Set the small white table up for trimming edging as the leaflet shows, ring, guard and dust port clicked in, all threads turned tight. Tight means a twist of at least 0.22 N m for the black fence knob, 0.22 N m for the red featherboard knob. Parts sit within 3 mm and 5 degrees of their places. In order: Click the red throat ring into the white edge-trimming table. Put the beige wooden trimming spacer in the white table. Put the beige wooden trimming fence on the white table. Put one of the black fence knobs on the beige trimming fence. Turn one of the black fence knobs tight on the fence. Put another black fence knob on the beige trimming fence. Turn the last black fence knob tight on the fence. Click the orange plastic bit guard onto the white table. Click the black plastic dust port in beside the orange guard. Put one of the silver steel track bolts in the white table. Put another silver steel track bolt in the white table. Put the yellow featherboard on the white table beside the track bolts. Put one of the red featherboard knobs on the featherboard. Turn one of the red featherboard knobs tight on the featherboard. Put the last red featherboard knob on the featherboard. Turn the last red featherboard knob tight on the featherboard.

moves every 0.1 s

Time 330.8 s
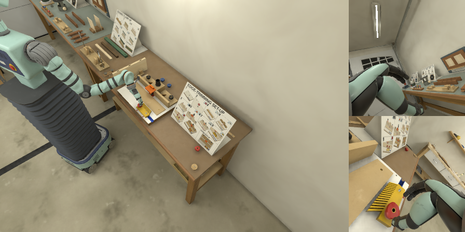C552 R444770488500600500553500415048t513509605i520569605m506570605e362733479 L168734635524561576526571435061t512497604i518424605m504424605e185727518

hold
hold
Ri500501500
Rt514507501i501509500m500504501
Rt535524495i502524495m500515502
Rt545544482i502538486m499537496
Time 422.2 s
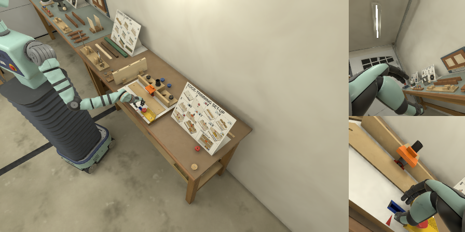C552 R443781488500600500584500555026t513519605i520557606m505559605e357727448 L168734635524561576526571435061t512497604i518424605m504424605e185727518

Rt500505500i500494500m500496500
Rt500505500i500494500m500496500
Rt500505500i500494500m500496500
Rt500505500i500494500m500496500
Rt500505500i500494500m500496500
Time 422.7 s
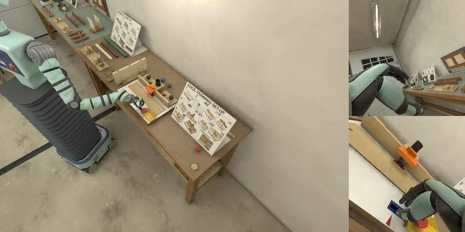C552 R443781488500600500584500555010t513527605i520547606m505552605e357727448 L168734635524561576526571435061t512497604i518424605m504424605e185727518

Rt500505500i500494499m500496500
Rt500505500m500495500
Rt500505500m500495500
Rt500505500i500499500m500495500
Rt500505500m500495500
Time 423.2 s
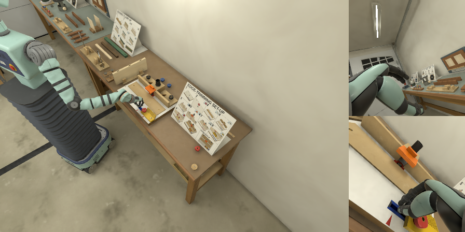C552 R443781488500600500584500555000t513533605i520542605m505545605e357727448 L168734635524561576526571435061t512497604i518424605m504424605e185727518

Rt500505498m500499499
Rt501516493i498492497m500494496
Rt503527486i496486494m499488493
Rt502520491i496489495m499491496
R500499501500506500500t501510497i498494498m499496499
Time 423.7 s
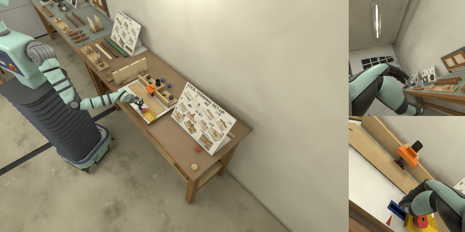C552 R443781488500600500584500555000t512540603i518542605m505541604e357727448 L168734635524561576526571435061t512497604i518424605m504424605e185727518

R500499501500517500500t501500500i501498499m500501501
R500498501500525500500t501500500i502498500m501502501
R500498501500527500500t500500499
R500499502500528500500
R500499501499528500500
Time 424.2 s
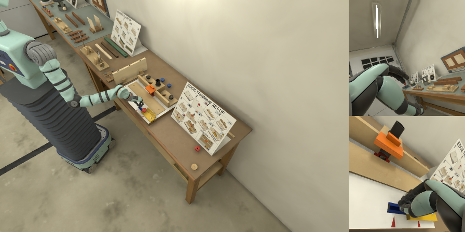C552 R443780488500600501600500510000t512537603i520542606m505543605e351734459 L168734635524561576526571435061t512497604i518424605m504424605e185727518

R500499501499521500500t500502499
R500499501499510500500
hold
hold
hold
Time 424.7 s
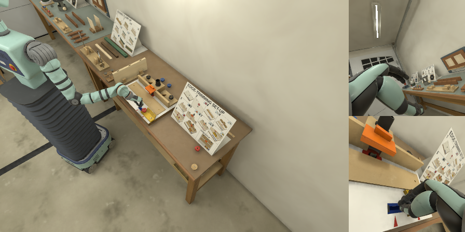C552 R443780488500600500600500496000t512537603i520542606m505543605e350736466 L168734635524561576526571435061t512497604i518424605m504424605e185727518

Rt499493501i501506501m500507501
Rt499478502i502520502m500520502
Rt500469501i502531501m500529501
Rt500474500i499524499m500524499
Ri498515498
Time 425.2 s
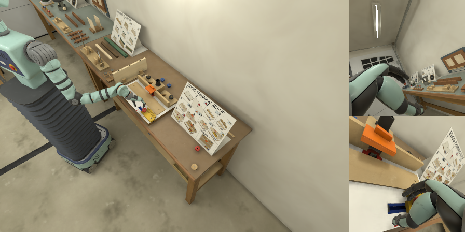C552 R443780488500600500600500496050t512509605i521570607m505572606e350736466 L168734635524561576526571435061t512497604i518424605m504424605e185727518

Rt501494499i498505498m501504499
Rt501498500
hold
hold
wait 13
R501494500
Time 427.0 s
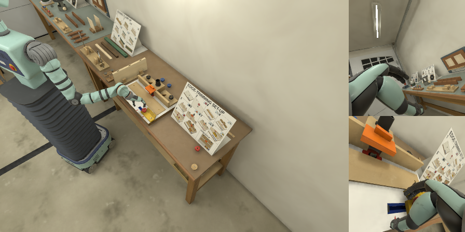C552 R443780488500600500600500496056t513505605i520573605m506573605e350736466 L168734635524561576526571435061t512497604i518424605m504424605e185727518

R501488500
R500483501
R500481501
R500487500
hold
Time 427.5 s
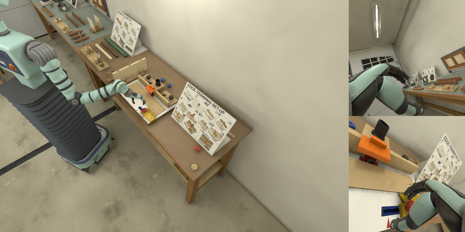C552 R443773488500600500600500496056t513505605i520573605m506573605e350736466 L168734635524561576526571435061t512497604i518424605m504424605e185727518

hold
hold
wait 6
R500499501500496500500t500502500i500497500m500498500
R500499501500491500500t500504500
R501499500500487500500t501516499i499492500m499492499
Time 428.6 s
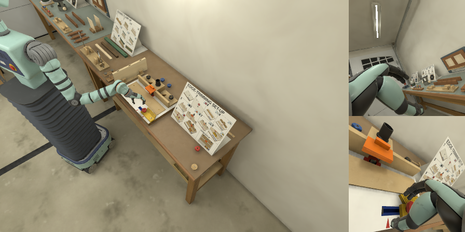C552 R443773488500600500600500502053t513506605i520571605m506572605e350735463 L168734635524561576526571435061t512497604i518424605m504424605e185727518

R501499500500484500500t500501500i500499500m500499500
R500499500500483500500t501513499i499493500m500492499
R500499500501482500500t500495500i500502500m500501500
R500499500501483500500
R500500500500484500500
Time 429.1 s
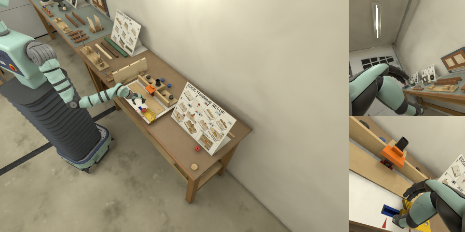C552 R443773488500600500594500534043t513513604i520568605m505568605e353731453 L168734635524561576526571435061t512497604i518424605m504424605e185727518

R500504500500488500500
R501507501501492500500
R500510501
R500512501
R500511501
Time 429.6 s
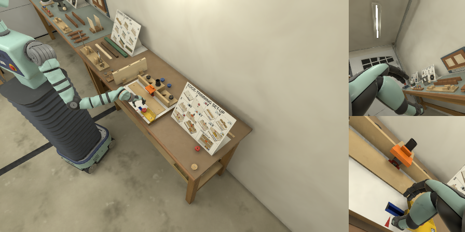C552 R443778488500600500589500546047t513510604i520570605m505569605e355729451 L168734635524561576526571435061t512497604i518424605m504424605e185727518

R500508501
hold
R500500500
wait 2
Rt500504500i500497500m500498500
Rt500506500i500495500m500496500
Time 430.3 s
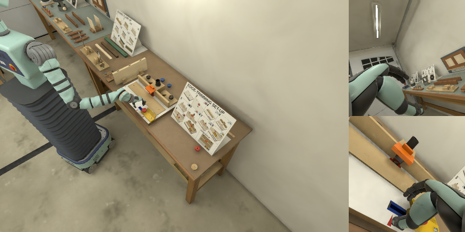C552 R443780488500600500589500546046t513510604i520569605m505569605e355729451 L168734635524561576526571435061t512497604i518424605m504424605e185727518

Rm500496500
Rt500504500i500495500m500495500
Rt500504500i500495500m500496500
Ri500495500m500496500
Rt500504500i500495500m500496500
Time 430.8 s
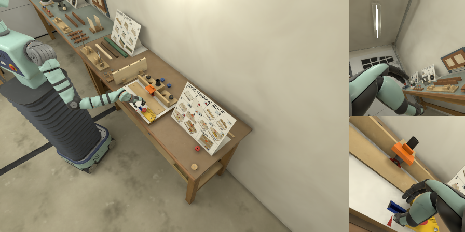C552 R443780488500600500589500546032t513517604i520561605m505562605e355729451 L168734635524561576526571435061t512497604i518424605m504424605e185727518

Rt499504500i500495500m500496500
Rt499504500i500495500m500496500
Rt500504500i500495500m500496500
Rt500504500i500495500m500496500
Rt500504500i500495500m500496500
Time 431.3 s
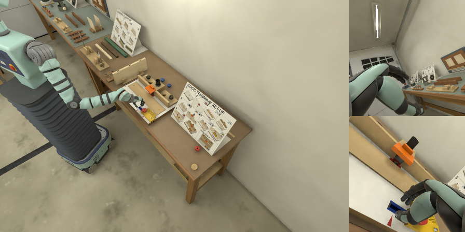C552 R443780488500600500589500546020t513522605i520554605m505556605e355729451 L168734635524561576526571435061t512497604i518424605m504424605e185727518

Rt500504500i500495500m500496500
Rt500504500i500495500m500496500
Rt500505500i500495500m500496500
Rt500505500i500495500m500496500
Rt500505500i500494500m500496500
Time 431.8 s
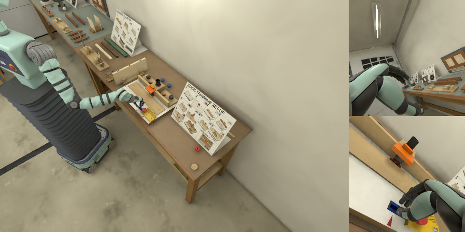C552 R443780488500600500589500546008t513528605i520547606m505551605e355729451 L168734635524561576526571435061t512497604i518424605m504424605e185727518

Rt500505500m500496500
Rt500505500m500496500
Rt500505500m500496500
Rt500504500m500495500
Rt500505498i499497499m500498499
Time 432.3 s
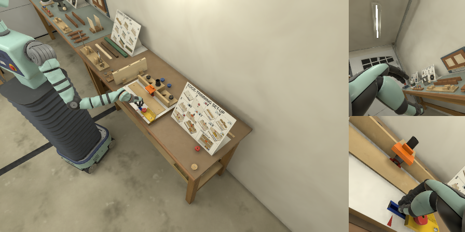C552 R443780488500600500589500546000t513535605i520543606m505544605e355729451 L168734635524561576526571435061t512497604i518424605m504424605e185727518

Rt502516493i498492496m499494496
Rt502518492i498491496m499493496
Rt501511496i498494498m500496498
R501499501500502500500t501502500i499498500m501500501
R501499501500511500500
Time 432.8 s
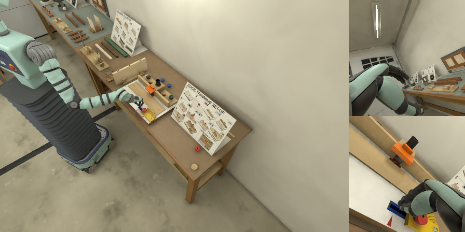C552 R443781488500600500590500545000t513538604i520542606m505543604e355730451 L168734635524561576526571435061t512497604i518424605m504424605e185727518

R500499501499522500500
R500499501499527500500t500503499i500498499
R500499501500527500500t500502499i500499500
R500499501500527500500
R500499501499526500500
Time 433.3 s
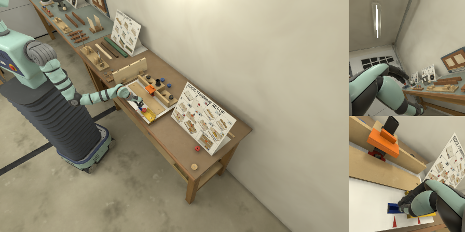C552 R443781488500600501600500505000t512536605i520541605m505543605e350736466 L168734635524561576526571435061t512497604i518424605m504424605e185727518

R500499501499516500500t500503499
R500499501499506500500
hold
hold
hold
Rt500501499i500501500m500502500
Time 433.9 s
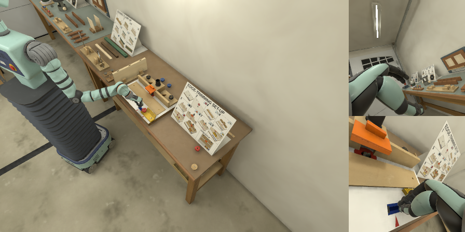C552 R443781488500600500599500485000t512536604i520541605m505543605e349737472 L168734635524561576526571435061t512497604i518424605m504424605e185727518

Rt500489501i502513502m500512501
Rt500475501i501523502m501524501
Rt501471500i500530500m500524500
Ri499522499m500520499
Rt500489499i499516497
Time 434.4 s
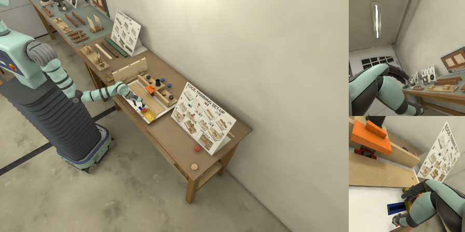C552 R443781488500600500599500485046t513509605i520567607m506569606e349737472 L168734635524561576526571435061t512497604i518424605m504424605e185727518

Ri500507498
Ri500503499
hold
hold
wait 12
R500496500
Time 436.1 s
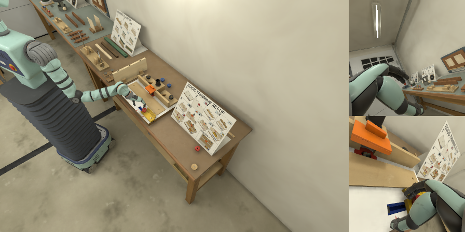C552 R443780488500600500599500485056t512505605i520574606m506574605e349737472 L168734635524561576526571435061t512497604i518424605m504424605e185727518

R500491500
R500486500e501499497
R501482500
R501483500
R500491501
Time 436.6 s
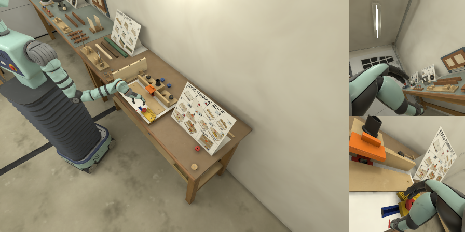C552 R443773488500600500599500485056t512505605i520574606m506574605e349737471 L168734635524561576526571435061t512497604i518424605m504424605e185727518

hold
hold
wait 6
R500498500500495500500t500504500i500496500m500496500
R500498500500491500500t500505500i500498500m500497500
R501499500500487500500t501517499i499493500m499492499
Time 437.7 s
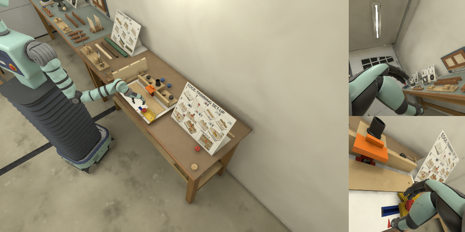C552 R443773488500600500600500492051t513508605i520571606m506571605e349737469 L168734635524561576526571435061t512497604i518424605m504424605e185727518

R501499500500484500500t500501500i499500500m500499500
R500499500500482500500t501512498i499492499m500493499
R500499500500482500500t500494500i500501500m500502501
R500500500501483500500i501501500
R500501500501484500500
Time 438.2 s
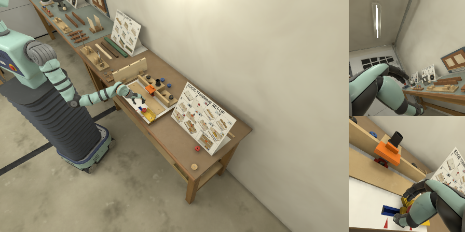C552 R443773488500600500597500524043t513513604i520568605m505569605e352733458 L168734635524561576526571435061t512497604i518424605m504424605e185727518

R501503500500488500500m500501500
R501507500500493500500t500498500
R500510501501496500500
R500512501
R500511501
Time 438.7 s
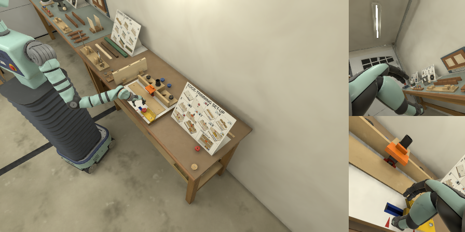C552 R443778488500600500593499537047t513509604i520569605m505569605e353731454 L168734635524561576526571435061t512497604i518424605m504424605e185727518

R500508501
R500504501
hold
hold
hold
Rt500505500i500495500m500495500
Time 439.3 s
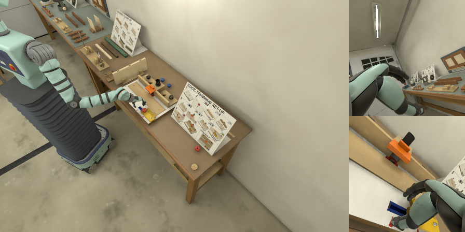C552 R443781488500600500593499537047t513509604i520569605m505569605e353732455 L168734635524561576526571435061t512497604i518424605m504424605e185727518

hold
Rt500505500i500495500m500495500
Rt500504500i500495500m500495500
Rt500504500i500495500m500495500
Rt500504500i500494500m500495500
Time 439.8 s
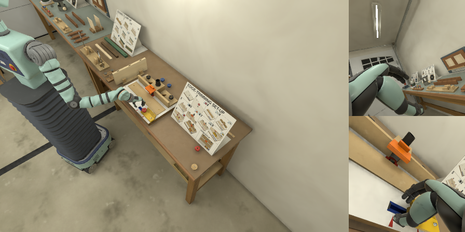C552 R443781488500600500593499537032t513516604i520561606m505561605e353732455 L168734635524561576526571435061t512497604i518424605m504424605e185727518

Rt500504500i500494500m500495500
Rt500504500i500494500m500495500
Rt500504500i500494500m500495500
Rt500504500i500494500m500495500
Rt500504500i500494500m500495500
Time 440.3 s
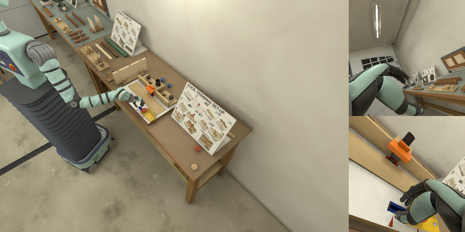C552 R443781488500600500593499537018t513521605i520552606m505554605e353732455 L168734635524561576526571435061t512497604i518424605m504424605e185727518

Rt500505500i500494500m500495500
Rt499505500i500494500m500495500
Rt499505500i500493500m500495500
Rt500505500m500494500
Rt500505500m500494500
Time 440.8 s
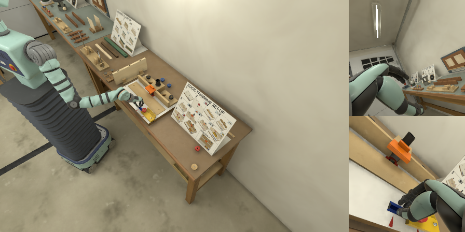C552 R443781488500600500593499537003t513528605i521543606m505546606e353732455 L168734635524561576526571435061t512497604i518424605m504424605e185727518

Rt500505500m500495500
Rt500505500
Rt500505500
Rt500502499i499499499m500499499
Rt501510496i498495498m499495497
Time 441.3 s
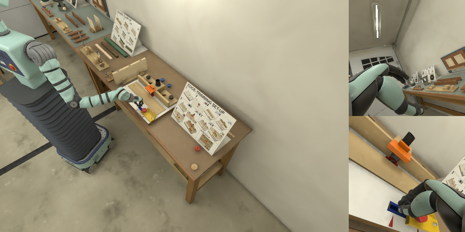C552 R443781488500600500593499537000t513534605i520542606m505542606e353732455 L168734635524561576526571435061t512497604i518424605m504424605e185727518

Rt502522490i497489495m499489494
Rt502515494i498493497m499493496
R500499500500507500500t501505498i499497499m501498499
R500499500500518500500t500498500i498500500m501501500
R500499501499525501500t500499501
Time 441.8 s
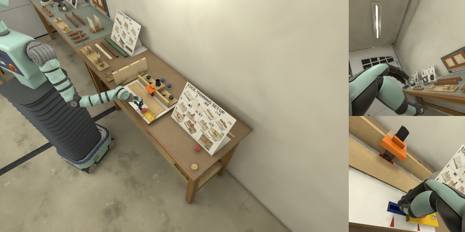C552 R443781488500600501598500520000t513537603i521542605m505540604e351734459 L168734634524561576526571435061t512497604i518424605m504424605e185727518

R500498502499527500500
R500499501499527500500t500500499i499498500m500501501
R500499501499528500500t500500499
R500499501499522500500
R500499500499510500500
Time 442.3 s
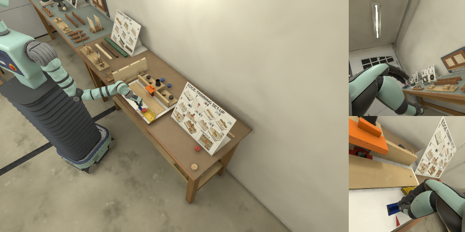C552 R443781488500600500597500476000t513536603i520541605m505540605e348738476 L168734635524561576526571434061t512497604i518424605m504424605e185727518

hold
R501499500i501500500
hold
Rt500497500i501503501m500504501
Rt499485502i502515503m500516503
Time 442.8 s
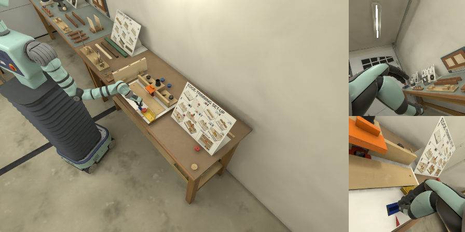C552 R443781488500600500597500475000t513536603i521542605m505540605e348738477 L168734635524561576526571435061t512497604i518424605m504424605e185727518

Rt499472502i502525502m500525502
Rt499472501i500529500m500525500
Ri499521499m500521498
Ri498513497
Rm500506499
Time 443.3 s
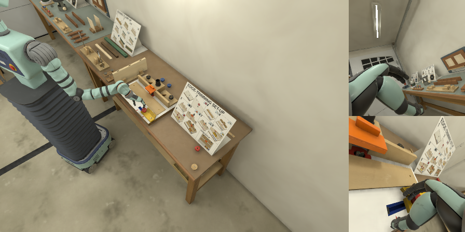C552 R443780488500600500597500475055t512505605i521573607m505573605e348738477 L168734635524561576526571435061t512497604i518424605m504424605e185727518

Rt501499500i499502499m500501500
Ri499500499
hold
hold
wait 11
R500496500
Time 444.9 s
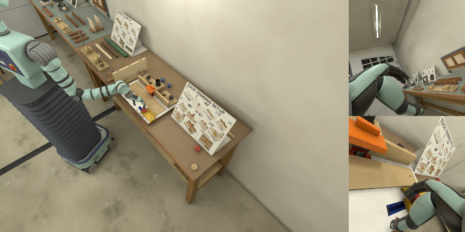C552 R443780488500600500597500475056t513505605i520573605m505573606e348738477 L168734635524561576526571435061t512497604i518424605m504424605e185727518

R500491500
R500486501
R500481501
R500483500
hold
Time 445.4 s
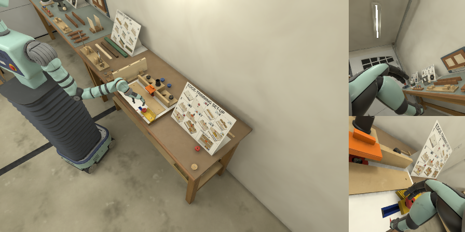C552 R443773488500600500597500475056t513505605i520573605m505573606e349738478 L168734635524561576526571435061t512497604i518424605m504424605e185727518

hold
R501499500
hold
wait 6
R500499501500496500500t500502500i500498500m500498500
R500499501500491500500t500503500
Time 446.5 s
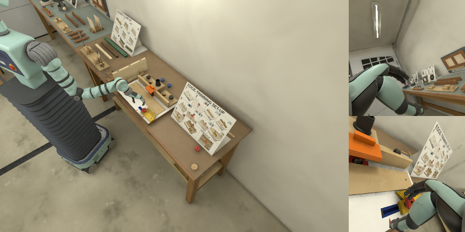C552 R443773489500600500597500477056t513505605i520573605m505573606e349738477 L168734635524561576526571435061t512497604i518424605m504424605e185727518

R501498500500487500500t501515499i500492500m500493499e502497476
R501498499500484500500t500503500i500497500m500497500e505494466
R500499499501483500500t500512499i500493500m500493499
R500500500501482500500t499496500i500502500m500501500
R500499500501482500500
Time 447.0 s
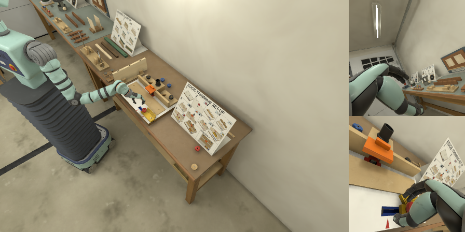C552 R443773488500600499600500507038t513516604i520566605m505566605e350735463 L168734635524561576526571435061t512497604i518424605m504424605e185727518

R500499500501483500500
R500499501500483500500
R500499500500482500500
R500499500501483501500
R501500500501485501500
